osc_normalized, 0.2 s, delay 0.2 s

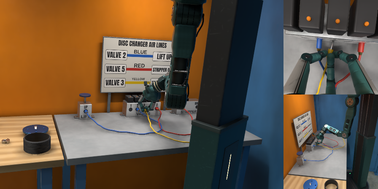R 412 -221 901, 34 -13 -93, -74 -64 -19, 10, tips 0 -18 153, 9 5 151, 10 -6 134. Base. Camera -529 927 1356, 63 -74 -24, -74 -66 8

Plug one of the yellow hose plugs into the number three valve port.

[0.002, -0.013, -0.001, 0.000, 0.000, 0.000, 1.00, 0.000, 0.000, 0.000, 0.000, 0.000, 0.000, 0.000, 0.000, 0.000, 0.000, 0.000, 0.000]
